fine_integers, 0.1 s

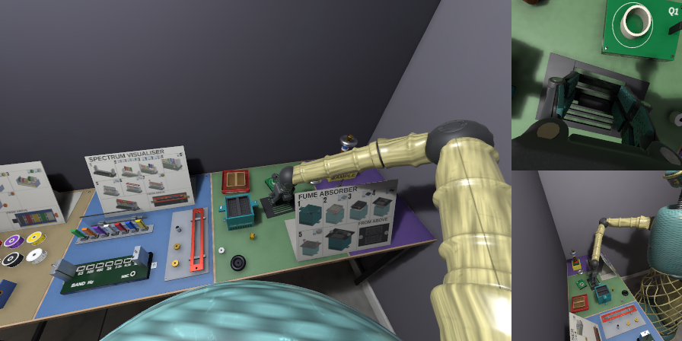R 731 -52 28, 22 9 -97, 40 -92 0, 68. Base. Head 6 46. Camera 130 7 844, 69 7 -72, 10 -99 0
73084,-5190,2818,-30081,-6196,-3695,6756,0,0,0,1006,8002

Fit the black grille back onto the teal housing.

73085,-5213,2816,-30081,-6196,-3700,2752,-2,1,0,1028,8007
